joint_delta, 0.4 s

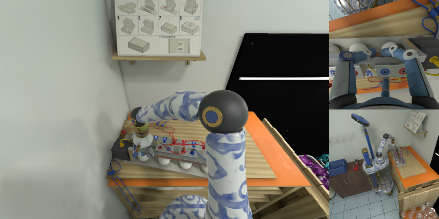R joints -2 27 43 109 -22 52 7, 404 257 999, -1 2 -100, 68 73 1, 51, tips 0 -29 144, 14 -7 136, -44 33 147. Torso joints 573. Base. Head 0 40. Camera 25 156 1607, 76 0 -64, 0 -100 0

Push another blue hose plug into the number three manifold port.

R513488506499498512474486t500522488i476501485m557459463 T501 B500500500
